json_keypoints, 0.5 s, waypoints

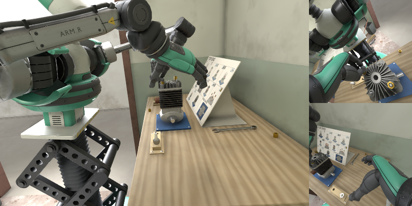R 419 -206 252, -8 57 -82, 99 15 1, 96, tips 15 -17 120, 21 111 121, 4 111 122, -13 112 119, -28 109 99. L 385 64 211, 0 -1 -100, 100 3 0, 0, tips 28 -53 118, 23 -58 125, 5 -43 118, -10 -40 58, -21 -40 53. Base. Camera 373 -680 347, -4 95 -30, 100 1 -9
{"right": {"points": [428.0, -274.0, 349.9, 361.2, -214.2, 251.2, 475.9, -197.3, 251.9], "thumb": [15.3, -17.3, 120.2], "index": [20.9, 110.9, 121.2], "middle": [3.9, 111.4, 122.4], "ring": [-13.1, 111.6, 118.8], "little": [-27.8, 109.2, 98.7]}, "left": {"points": [385.3, 65.2, 331.2, 395.4, 64.5, 211.2, 375.4, 63.9, 211.2], "thumb": [28.2, -52.7, 117.5], "index": [23.3, -58.1, 125.3], "middle": [5.1, -43.2, 118.0], "ring": [-9.8, -40.3, 58.2], "little": [-21.4, -40.1, 52.8]}, "base": [0.0, 0.0, 0.000]}

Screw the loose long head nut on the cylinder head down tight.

{"right": {"points": [429.4, -273.8, 349.0, 362.4, -214.1, 250.5, 477.1, -197.2, 251.0], "thumb": [15.2, -17.5, 119.9], "index": [21.1, 111.5, 120.7], "middle": [4.2, 110.8, 123.1], "little": [-28.0, 109.6, 99.3]}, "left": {"points": [388.4, 64.7, 330.5, 414.2, 64.8, 210.4, 362.4, 63.4, 210.5], "thumb": [9.5, -17.1, 125.3], "index": [23.3, -63.8, 125.3], "middle": [6.1, -65.4, 125.9], "ring": [-9.8, -39.8, 65.0], "little": [-21.3, -39.3, 59.3]}, "base": [0.2, 0.1, -0.001]}
